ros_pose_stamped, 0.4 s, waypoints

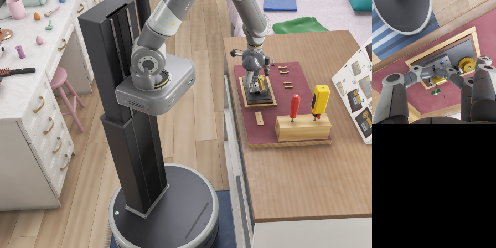R 326 339 91, 0 0 -100, -2 100 0, 1, tips 0 -14 158, 30 108 170, 0 10 160, -30 103 172. Base. Camera 776 -868 1066, -41 61 -68, 86 51 -6
pose: {position: {x: 0.3259, y: 0.3391, z: 0.0907}, orientation: {x: -0.012, y: 1.000, z: 0.000, w: 0.001}}
gripper: {position: 0.0010}
thumb: {thumb_x: 0.0000, thumb_y: -0.0139, thumb_z: 0.1584}
index: {index_x: 0.0303, index_y: 0.1079, index_z: 0.1703}
middle: {middle_x: 0.0000, middle_y: 0.0104, middle_z: 0.1605}
ring: {ring_x: -0.0303, ring_y: 0.1030, ring_z: 0.1720}
base: {forward: 0.0000, left: 0.0000, turn_left: 0.000}

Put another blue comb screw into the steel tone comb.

pose: {position: {x: 0.3272, y: 0.3400, z: 0.0839}, orientation: {x: -0.012, y: 1.000, z: 0.004, w: -0.008}}
gripper: {position: 0.0000}
thumb: {thumb_x: 0.0000, thumb_y: -0.0102, thumb_z: 0.1570}
index: {index_x: 0.0303, index_y: 0.1123, index_z: 0.1670}
middle: {middle_x: 0.0000, middle_y: 0.0054, middle_z: 0.1580}
ring: {ring_x: -0.0303, ring_y: 0.1027, ring_z: 0.1722}
